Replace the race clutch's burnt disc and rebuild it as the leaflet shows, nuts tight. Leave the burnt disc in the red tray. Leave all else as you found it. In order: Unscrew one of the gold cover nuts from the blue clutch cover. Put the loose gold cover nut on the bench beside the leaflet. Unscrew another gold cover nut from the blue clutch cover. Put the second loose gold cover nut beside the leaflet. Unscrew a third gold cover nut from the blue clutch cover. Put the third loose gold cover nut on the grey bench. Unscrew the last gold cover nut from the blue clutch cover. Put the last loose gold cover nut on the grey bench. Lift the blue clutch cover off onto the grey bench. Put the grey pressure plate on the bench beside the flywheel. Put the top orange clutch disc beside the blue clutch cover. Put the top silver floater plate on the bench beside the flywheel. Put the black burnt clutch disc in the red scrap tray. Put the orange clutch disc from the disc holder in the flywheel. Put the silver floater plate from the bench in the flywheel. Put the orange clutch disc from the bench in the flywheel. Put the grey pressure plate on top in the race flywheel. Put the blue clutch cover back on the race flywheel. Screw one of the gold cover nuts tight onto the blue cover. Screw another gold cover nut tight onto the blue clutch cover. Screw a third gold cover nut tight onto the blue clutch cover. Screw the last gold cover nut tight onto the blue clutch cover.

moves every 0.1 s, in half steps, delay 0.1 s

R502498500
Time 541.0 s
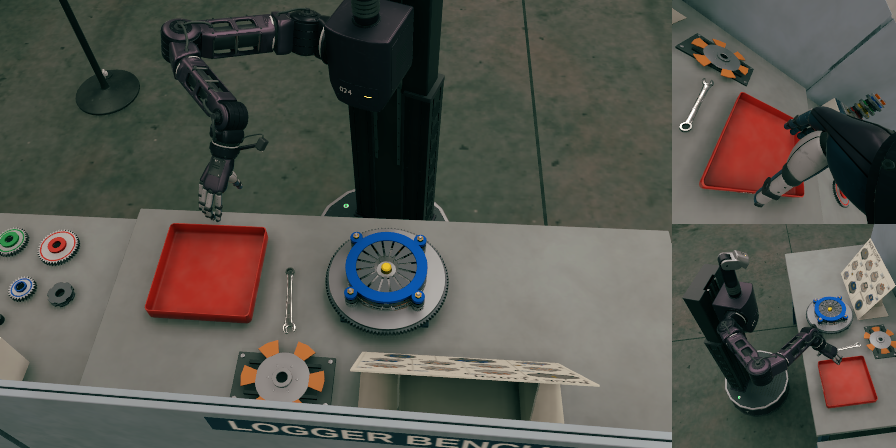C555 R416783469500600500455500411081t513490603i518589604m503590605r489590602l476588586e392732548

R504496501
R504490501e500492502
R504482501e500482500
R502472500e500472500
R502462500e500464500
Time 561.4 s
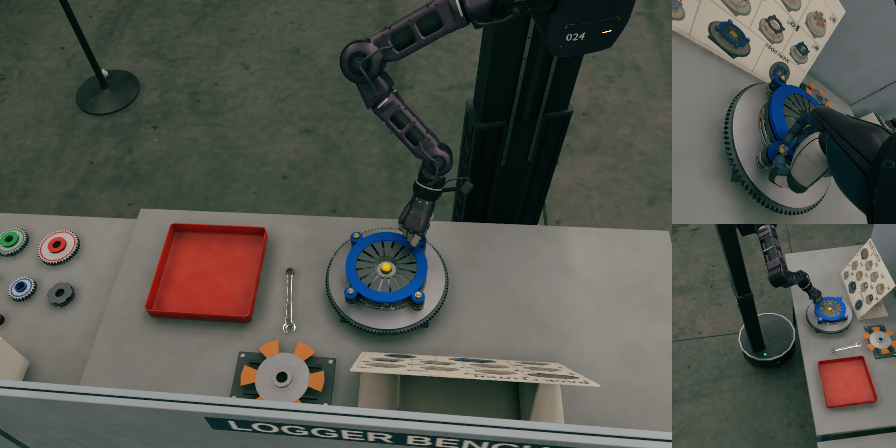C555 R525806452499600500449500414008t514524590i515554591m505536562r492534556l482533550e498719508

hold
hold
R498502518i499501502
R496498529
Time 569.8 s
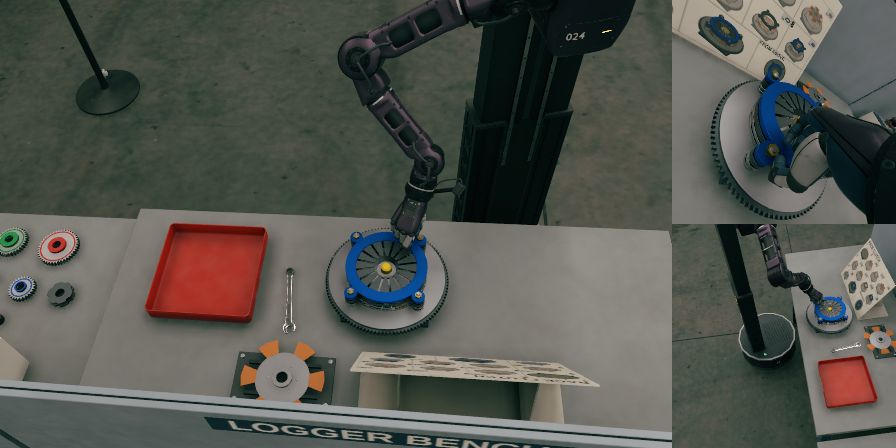C555 R520805452500600500449500414009t515524590i515554592m505536562r492534556l482533550e497717508

hold
hold
R514500520
R528500534e499500509
R545500521
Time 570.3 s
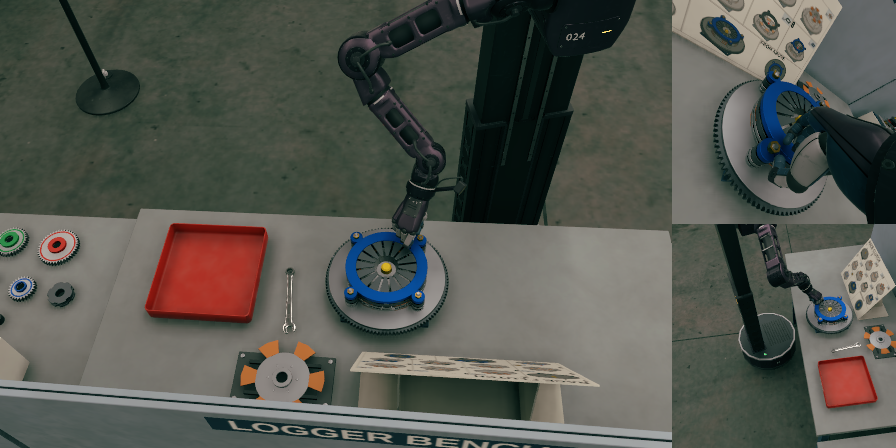C555 R523806455500600500449500414009t515524590i515554592m505536562r492534556l482533550e497717509

R547498488
R528500461
R509500451
R475500475i501495499
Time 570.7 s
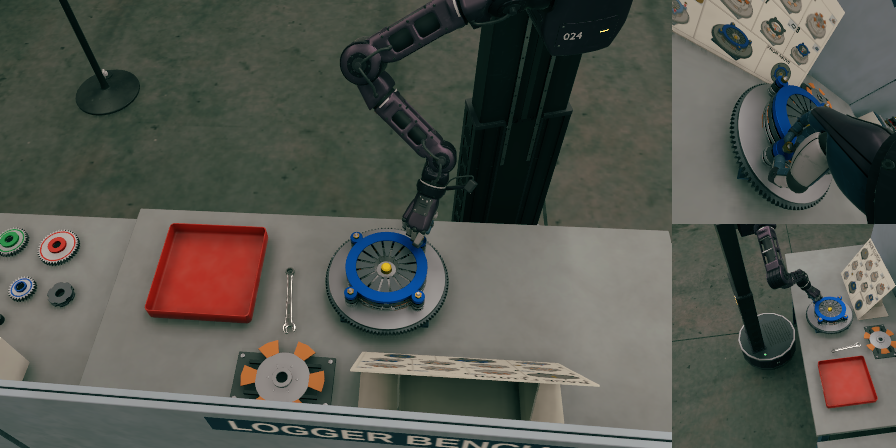C555 R527806451500600500448500414009t515524590i514555592m505536562r492534556l482533550e499721508

R456498508i500499500
R473500540
R500500545t498503499
R536500521
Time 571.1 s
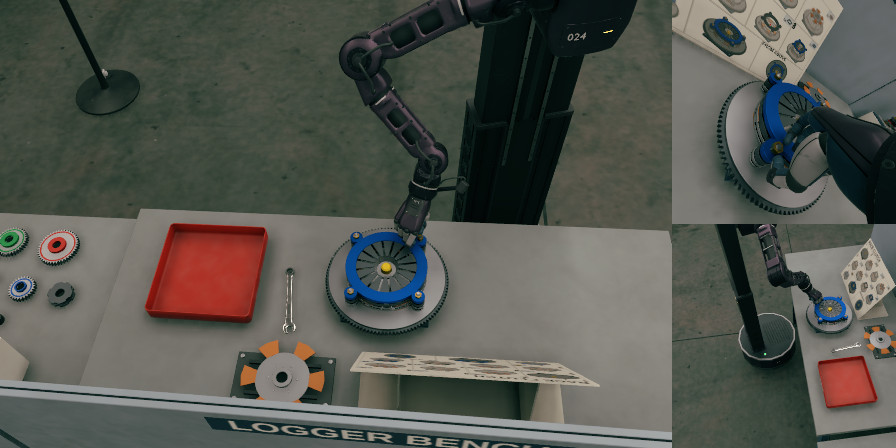C555 R522805454500600500449500414010t515523591i515554592m505536562r492534556l482533550e497717508

R549500488t499501500
R530498461
R509500451
R475500475i501495498
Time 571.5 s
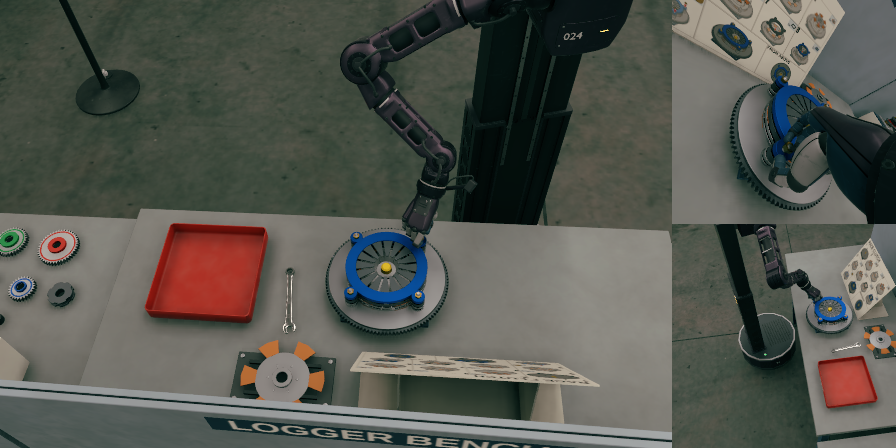C555 R527805450500600500448500414009t514525591i514555592m505536562r492534556l482533550e499721508

R457500510i500499499
R474500538
R500500545
R536500521e507512506
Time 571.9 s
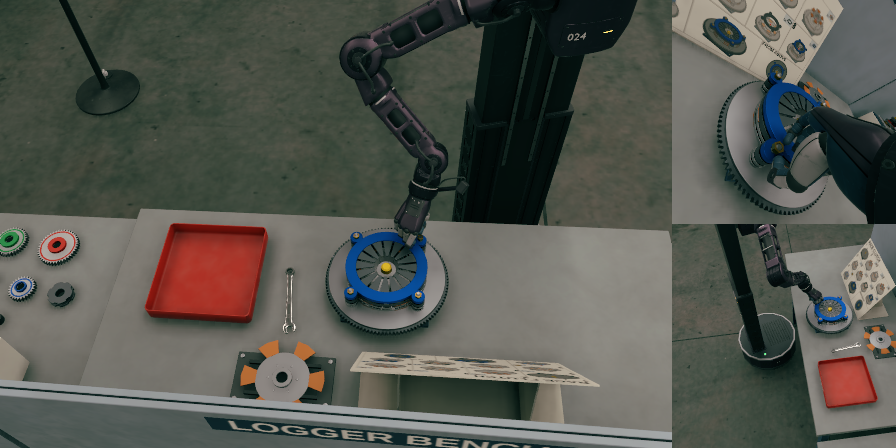C555 R522805454500600500449500414009t515524591i515554591m505536562r492534556l482533550e497717509

R549500488
R530498461
R508500454
R474500478i500496499
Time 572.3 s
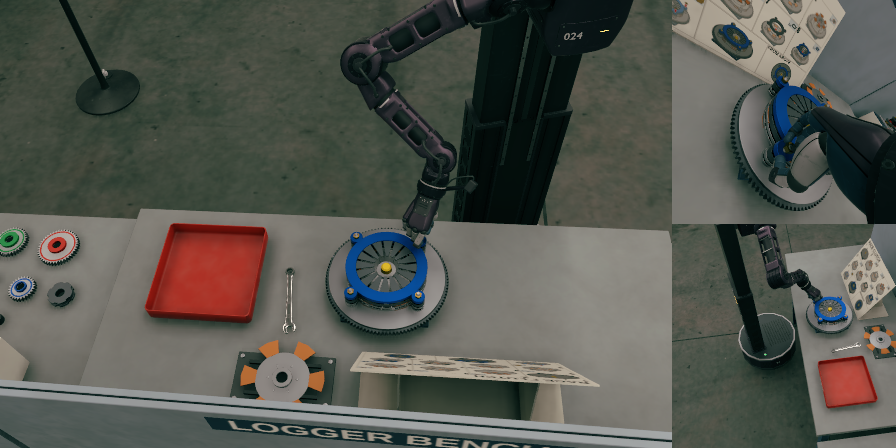C555 R527805450500600500448500414009t514524591i514555591m505536562r492534556l482533550e499721508

R457498510i500499500
R474498538
R501498542
R536502521
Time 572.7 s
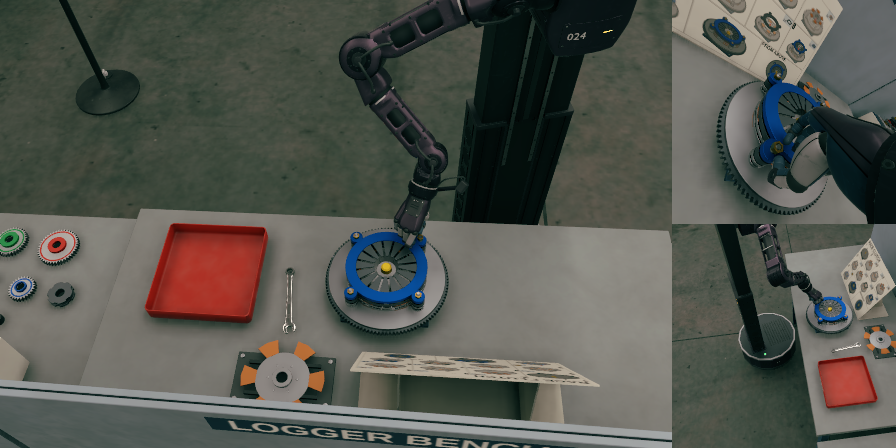C555 R522805454500600500449500414009t514524591i515554591m505536562r492534556l482533550e497717508

R549500488
R530500461
R506500455
R471498479i500496499
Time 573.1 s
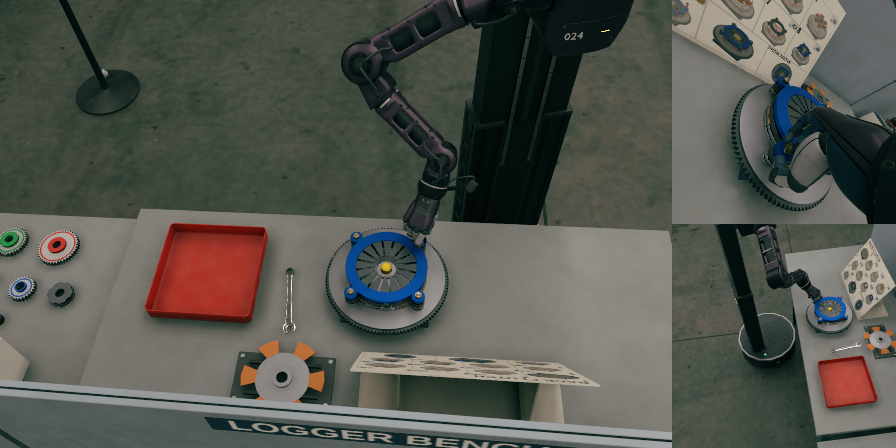C555 R527805450500600500448500414009t514524591i514555592m505536562r492534556l482533550e500721509

R455498511i500499500
R474500538
R505500541e494488511
R539500519
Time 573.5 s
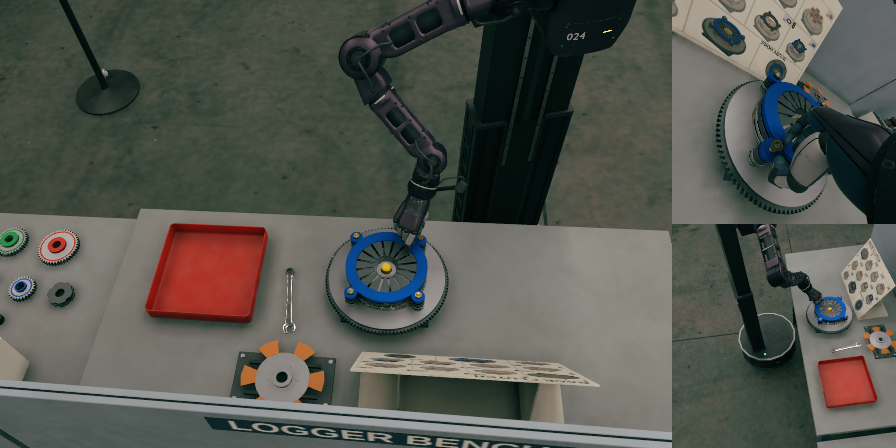C555 R522805455500600500449500414009t514524591i515554592m505536562r492534556l482533550e497717510

R551498487
R530498461
R503500458
R469500480
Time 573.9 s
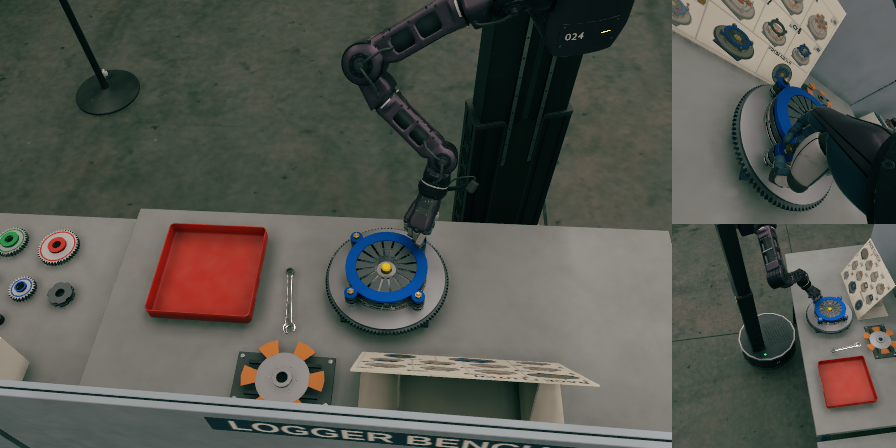C555 R528805451500600500448500414009t514524591i514556592m505536562r492534556l482533550e499721509

R455500511
R474500538
R505498541t499502499
R538500520
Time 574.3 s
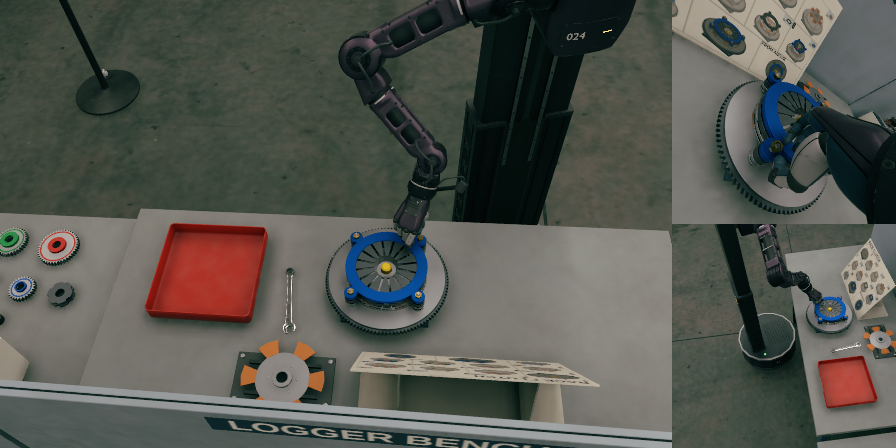C555 R522805455500600500449500414009t514524591i515554592m505536562r492534556l482533550e497717510

R551500487
R530500461
R505500457
R469498480
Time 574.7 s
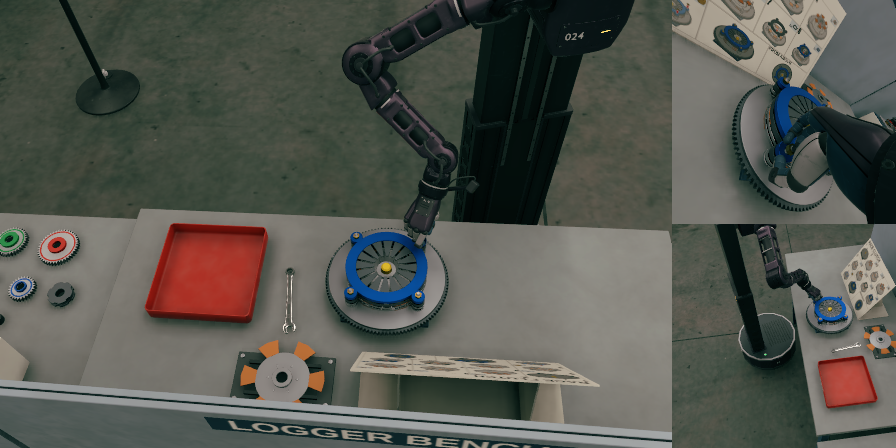C555 R528805451500600500448500414009t514524590i514555592m505536562r492534556l482533550e500721510

R456498508e480464493
R478500521
R508500514
R524500506
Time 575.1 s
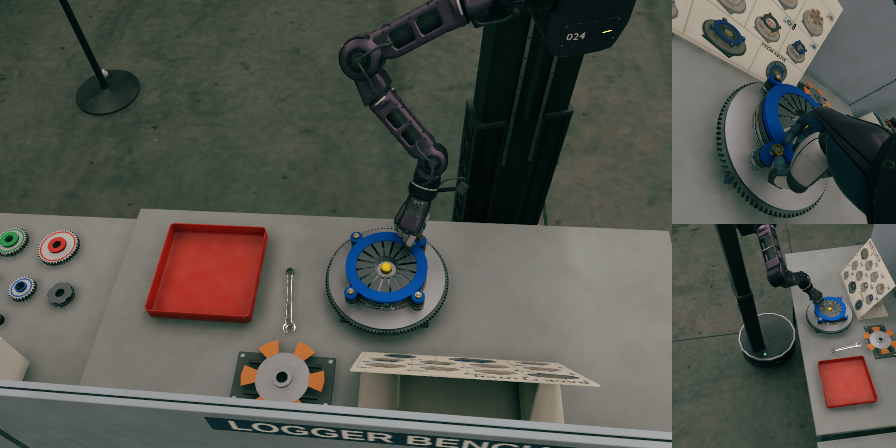C555 R523805452500600500449500414009t514524591i515554592m505536562r492534556l482533550e498718509

R517498500
hold
hold
hold
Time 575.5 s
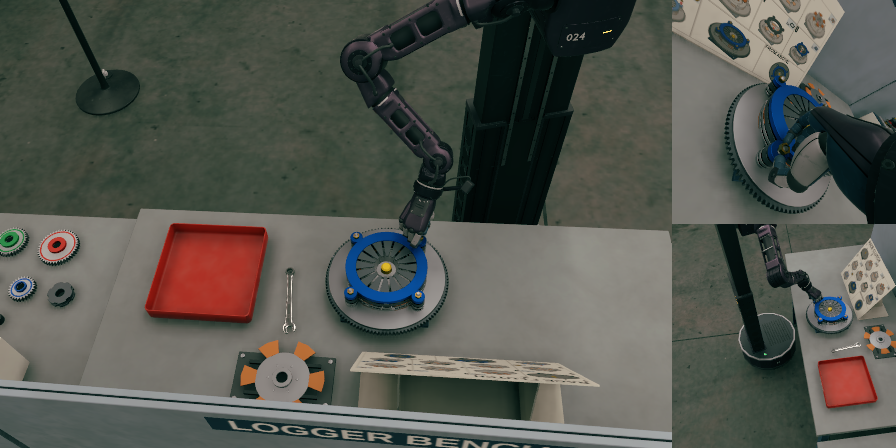C555 R525805452500600500449500414009t514524590i515554592m505536562r492534556l482533550e498719509

hold
R502500499
R501500497
hold
R499500498
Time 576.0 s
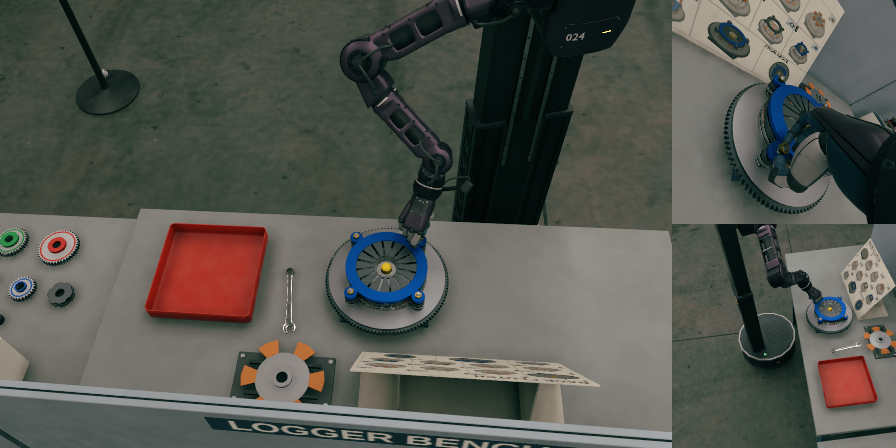C555 R525805452500600500449500414009t514524590i515554592m505536562r492534556l482533550e498719509

hold
hold
hold
Rt500504500i500495500
hold
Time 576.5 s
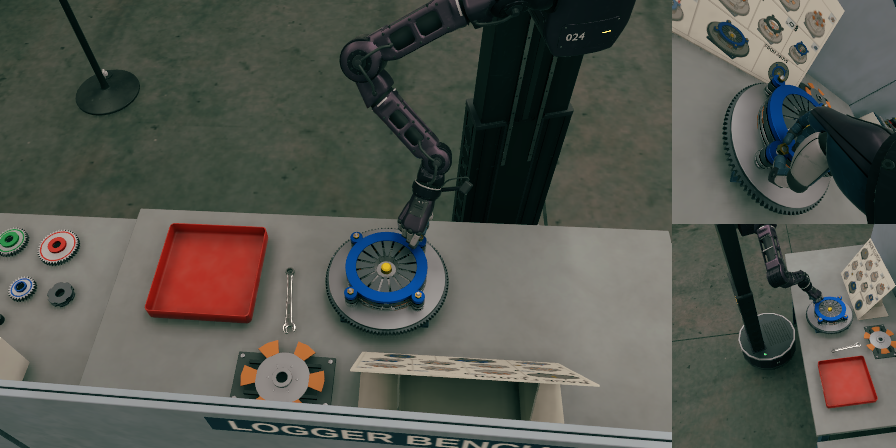C555 R524805452500600500449500414009t514524590i515554592m505536562r492534556l482533550e498719509

Ri501495500
Rt500502500i501495500
Rt501500499i501497498r500500499
Rt501504497i501494496m500500498r500500498l501500498
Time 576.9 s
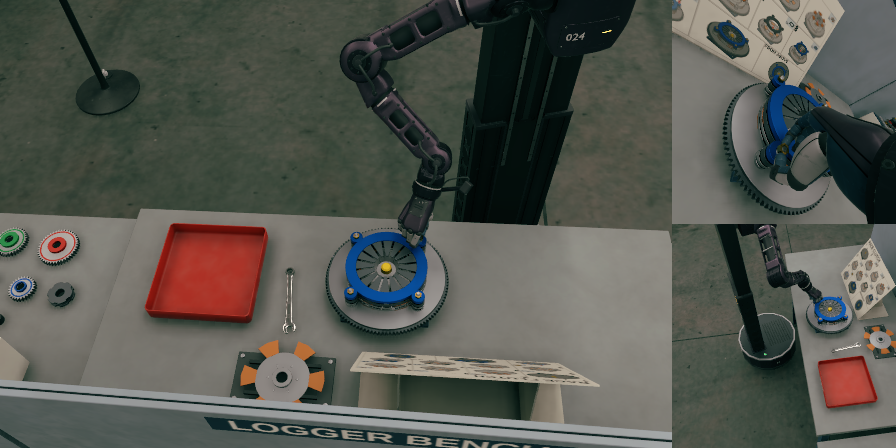C555 R524805452500600500449500414004t514527591i515550593m505536562r492534556l482533550e498719509

Rt501508495i501492494m500500497r500500497
Rt501508496i501493496
Rt501508497i502492497m500500497r500500498l500500498
Rm500500497r500500498
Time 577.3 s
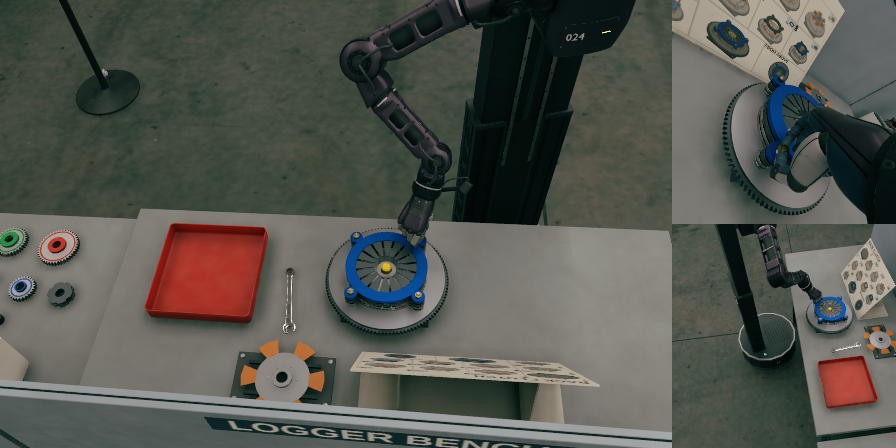C555 R524805452500600500449500414002t515528589i515549591m505537560r492534553l482533548e498719509

Rr500500498l500500498
Ri500491495m500500497r500500498l501500498
hold
R504498500m500500498r500500498l500501498
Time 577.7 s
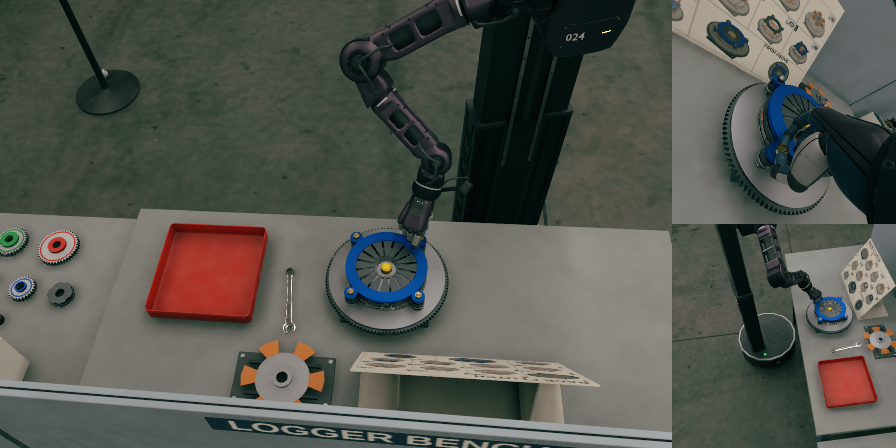C555 R524805452500600500449500414002t514528589i516548592m505537557r492533551l482533546e498719509

Rm500500498r500500498
R503496501
R503496501
R503494501m500501499r500501499l500501499
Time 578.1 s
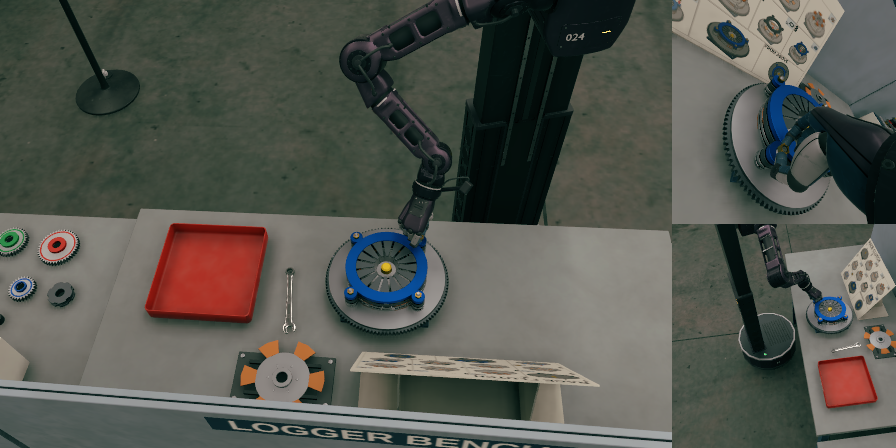C555 R524805452500600500449500414002t515528590i515548591m505537554r492533549l482534544e498719509

R502494499
R502492499
R502490499
R503488501r500501499
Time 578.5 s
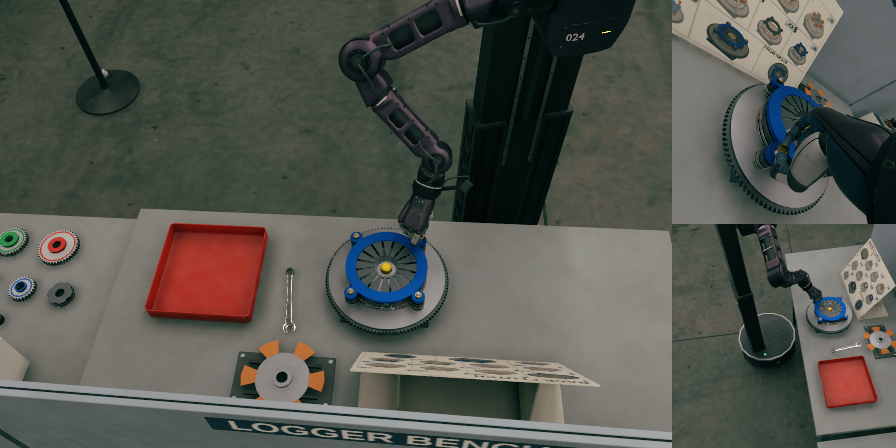C555 R524804452500600500449500414002t515528590i515548591m505538553r492534548l482535543e498718508

R502484499
R504478499
R504478499
hold
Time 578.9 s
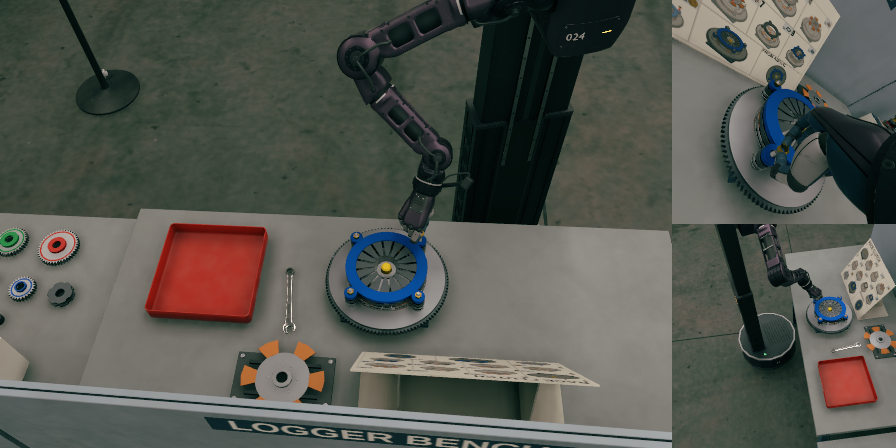C555 R524801452500600500449500414002t515528590i515548591m505538553r492535547l482535543e496715508

hold
R502498499
hold
hold
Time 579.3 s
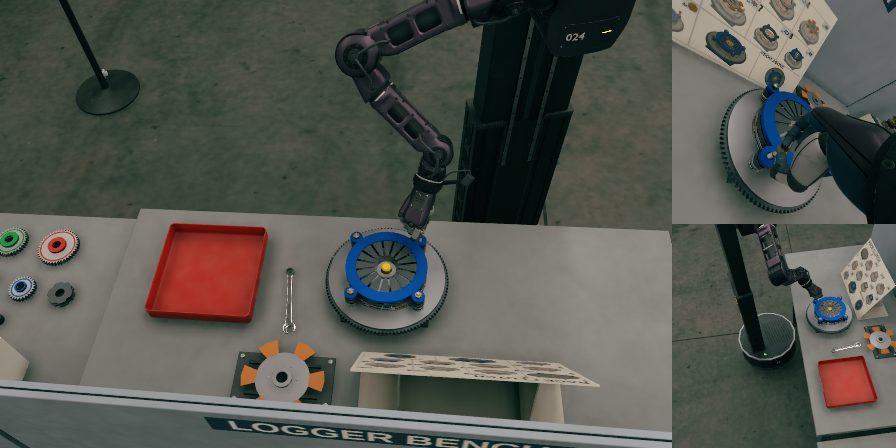C555 R524799452500600500449500414002t515528590i515548591m505538553r492535547l482535543e496714507

R503490501
R505482496
R520486469500498500500
R536496437500496500500
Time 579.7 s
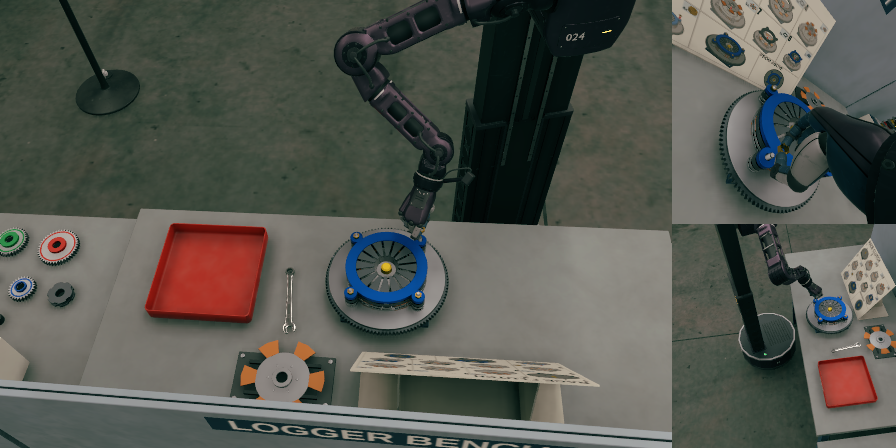C555 R525797450500600500449500414002t515528590i515548591m505538553r492535547l482535543e496713506

R546504418500494500500
R548504413500492500500
R549504415500492500500
R550506417500494500500e545552451
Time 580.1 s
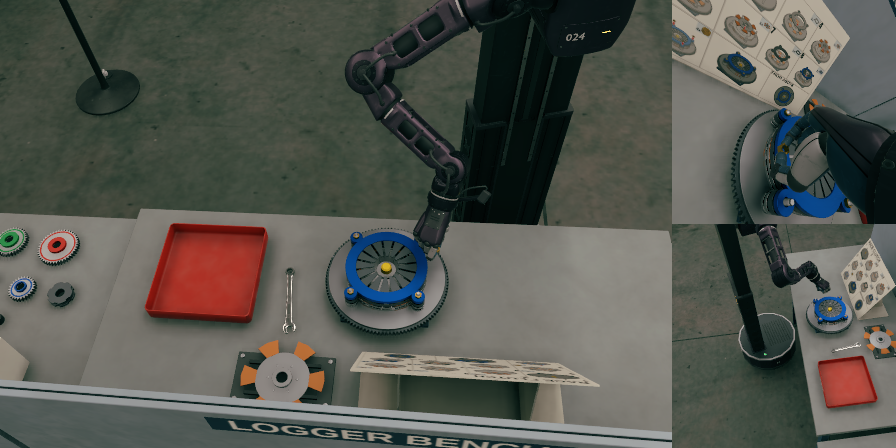C555 R533798437500600500452500412002t515528590i515548591m505538553r492535547l482535543e501723503

R552508418500494500500
R554512424500494500500
R564522437
R572530449498498501500
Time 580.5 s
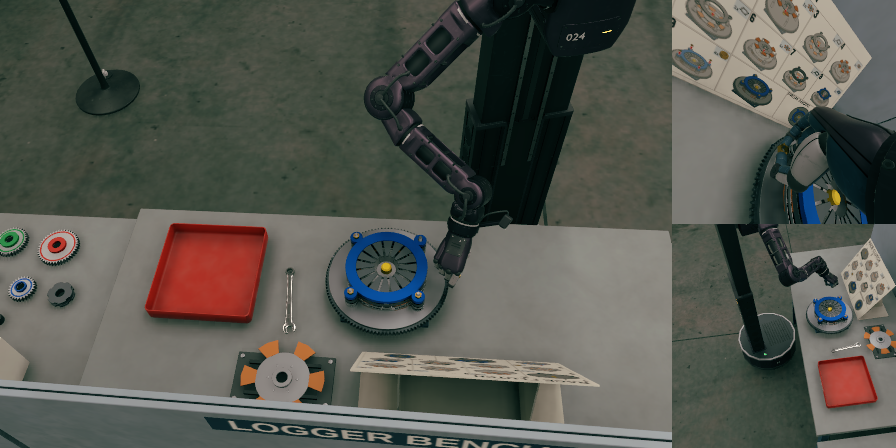C555 R544801420500600501456501410002t515528590i515548591m505538553r492535547l482535543e513735491

R582538458
R586542463
R587546465
R585544465
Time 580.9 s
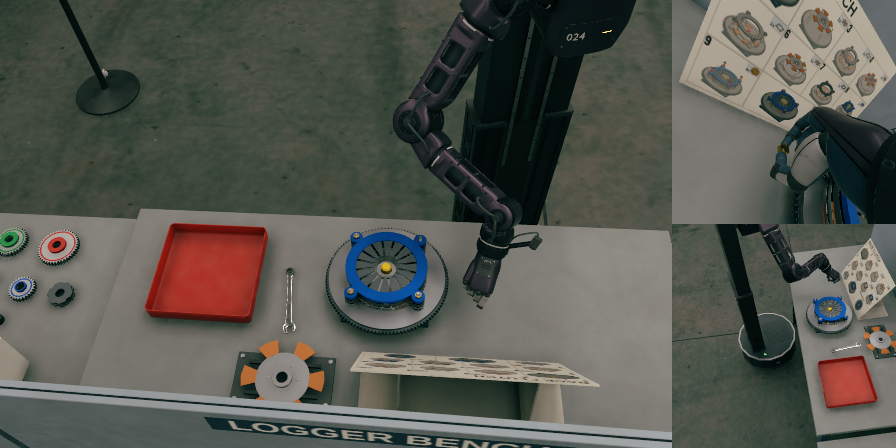C555 R558808413500600500456500410002t515528590i515548591m505538553r492535547l482535543e525743486

R585544465e586524461
R585546465e589518459
R582548469e594512460
R575552471
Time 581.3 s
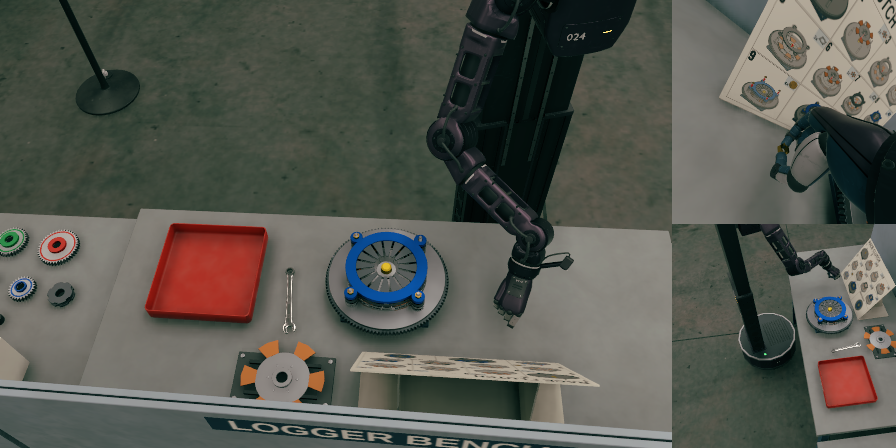C555 R574817406500600500456500410002t515528590i515548591m505538553r492535547l482535543e542748478

R552558480
R531562490
R510548498
R503528501
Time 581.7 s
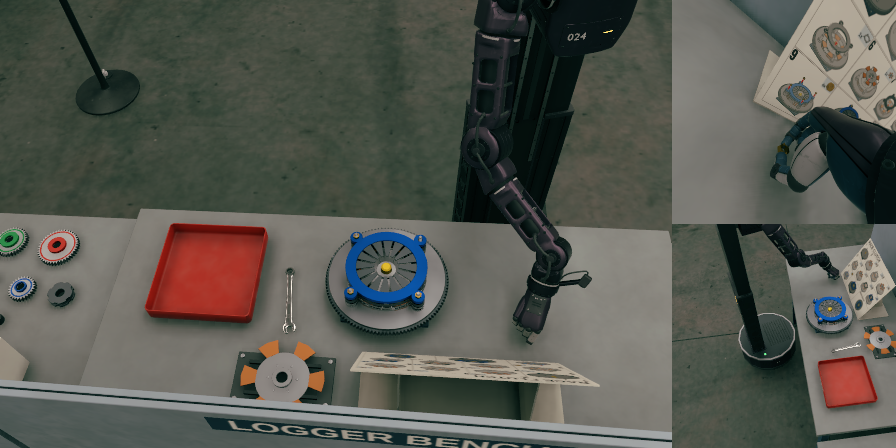C555 R583829402500600500456500410002t515528590i515548591m505538553r492535547l482535543e561749471

hold
hold
hold
Rt501504499i501496498
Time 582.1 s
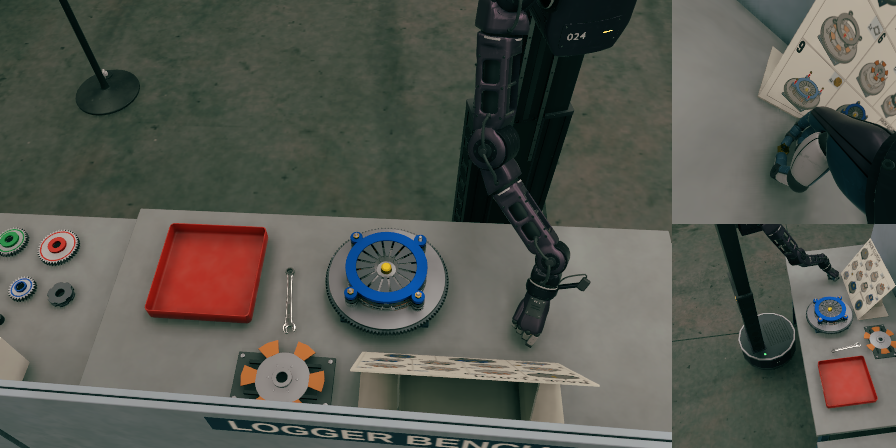C555 R583830402500600500456500410002t515528590i515548591m505538553r492535547l482535543e562749471

Rt500501500i500499500
Rt500498500i500502500
Rt500496500i500504500
Rt500493501i499509500m500499502r500500501l500500501
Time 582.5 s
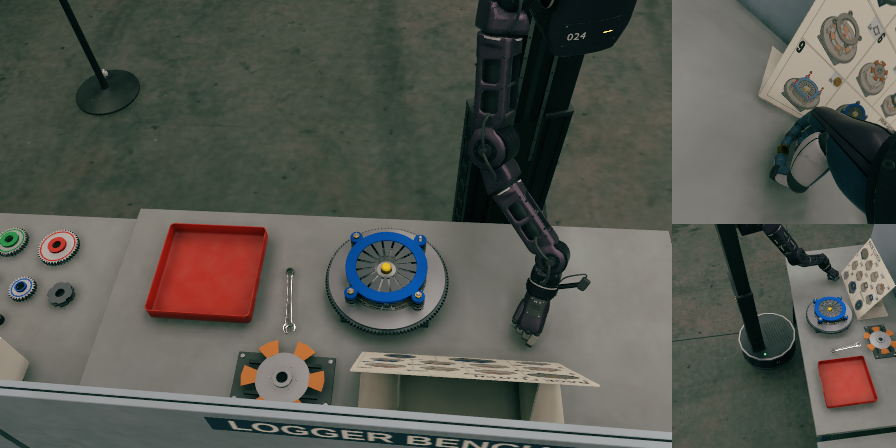C555 R583830402500600500456500410005t515526590i515549591m505538553r492535547l482535543e562749471

Rt499492501i498510500m500500505r500498503l501498503
Rt499493501i498509501m500500505r500499505l500499503
Rt499495500i499506500m500500505l501498503
Rt500499500m500499505r500500506l500499505
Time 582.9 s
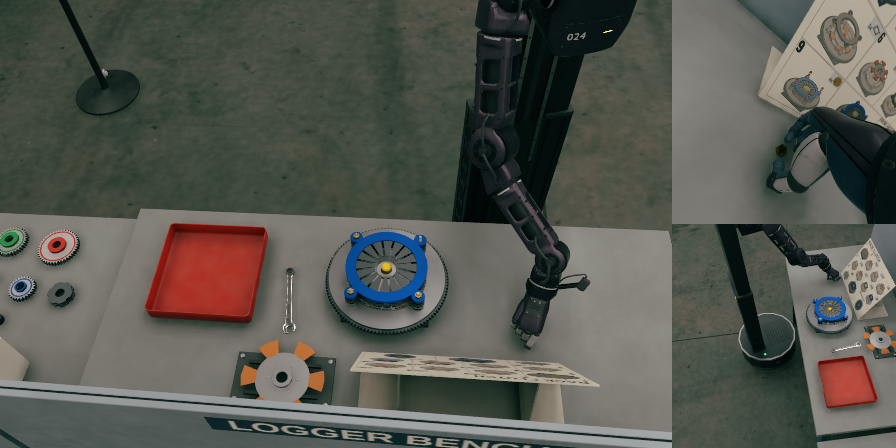C555 R583830402500600500456500410017t514519590i514559591m505537558r492534551l482534546e562749471

Rt500504499i500497499r500500503l500499503
Rt501509498i501492498m500500499r500501500l500501500
Rt501511497i502489497m500500497r500500497l501500498
Rt501508498i501492498l501500498
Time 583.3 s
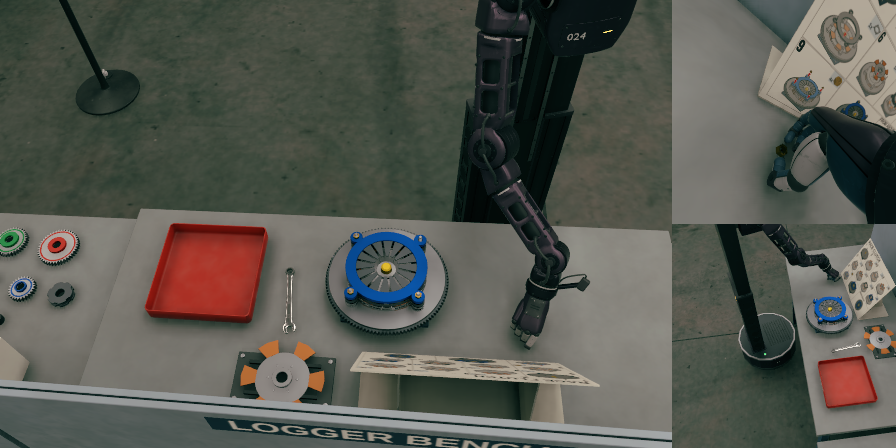C555 R583830402500600500456500410008t514525589i515554589m505537559r492534553l482533548e562749471

R503496501t500496502i499504503m500500503r500500502l500500501
R503490501i498507504m500501503r500500502l500500501
R503482501t500493502i499507503m500500502l500500502
R501470502t500497501m500500501r500500502
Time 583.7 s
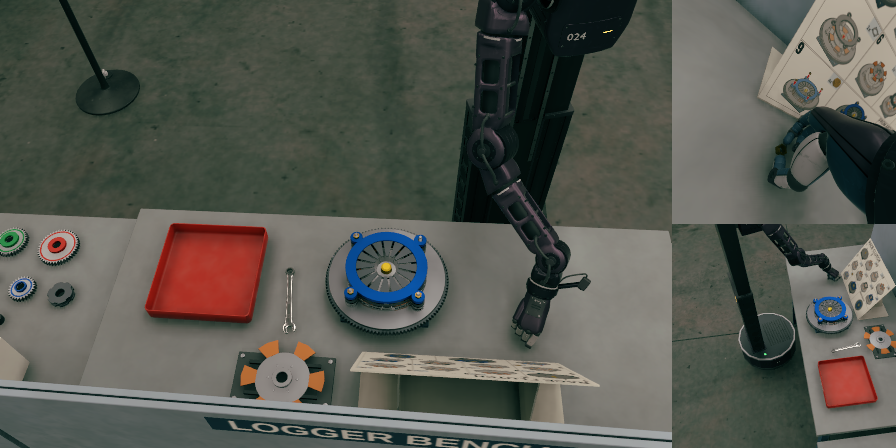C555 R583829402500600500456500410013t514522590i514557592m506537561r492534554l482533549e561749472

R503452501i500501500l500500501
R501454502l500500501
R503470501
Ri500499500
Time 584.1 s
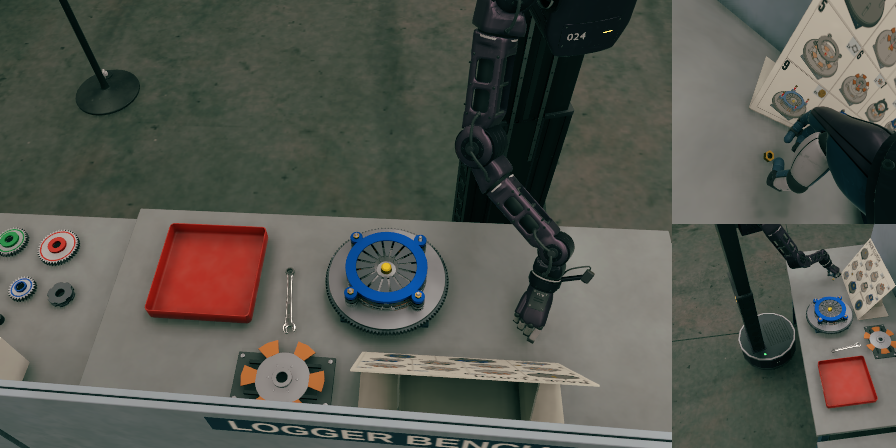C555 R583822402500600500456500410014t514521591i514558592m506536562r492534556l482533550e556750473

hold
hold
R497470503t500503499i501497499
R486440508t501510497i502491496m500500498r500500498l500500499e449494507
R458430518t500504499i501496499m499500500r500500499l500500499
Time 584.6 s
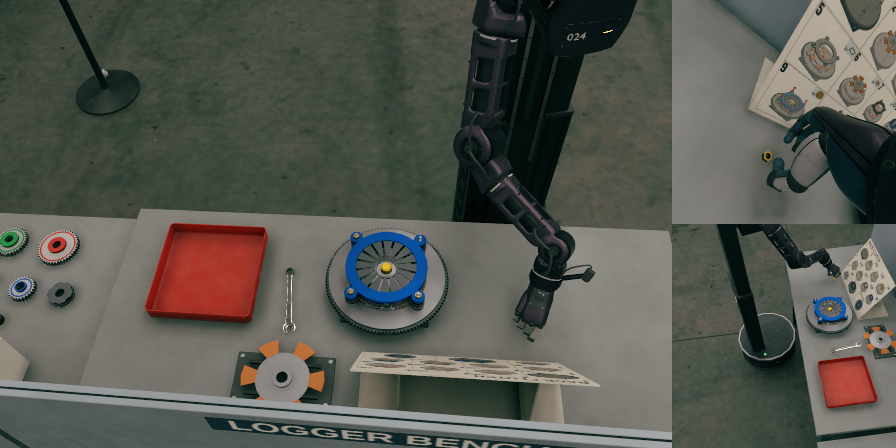C555 R583818402500600500456500410012t515522590i515556591m506536562r492534556l482533550e552749474

R430440531t500510496i501491496m500500498r500500498l500500498
R409450541t499498501i499500501m500500501r500500501l500500501
R399456545t500497502i499504502m500500501
R396458546i499506503
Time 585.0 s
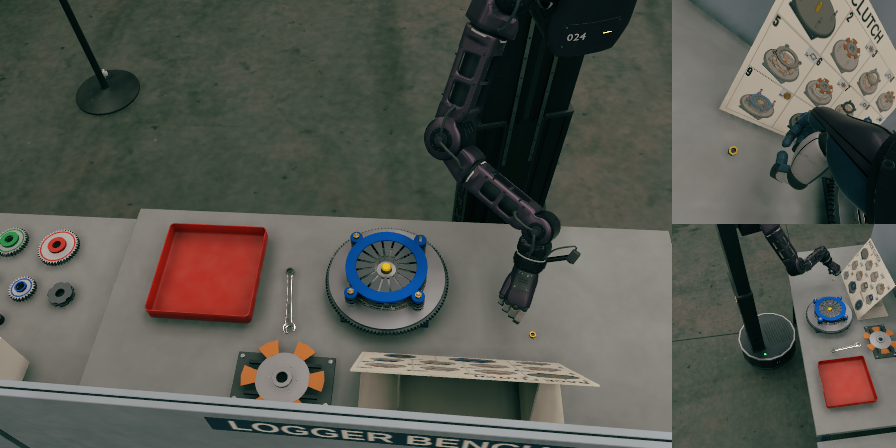C555 R569807408500600500456500410002t514529589i515549589m505536561r492534555l482533549e533746481

R393460545t500497501e395450544
R394462543e400440540
R398466537502502499500
R415478524502512499500
